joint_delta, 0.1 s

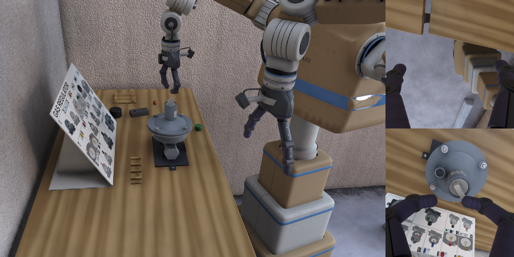R joints 119 25 -119 96 -71 24 66, 418 -234 236, 0 0 -100, -6 100 0, 32, tips 0 -25 130, 0 24 131. L joints 136 31 -127 99 -75 36 -120, 398 295 321, 0 0 -100, 0 -100 0, 126, tips 0 75 146, 0 -74 147. Torso joints 552. Base. Camera 810 786 714, -38 -78 -49, -91 40 5

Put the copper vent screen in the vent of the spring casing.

R515572460533507487494499t500500500i500500500 L500499500498500501499500 B500500500
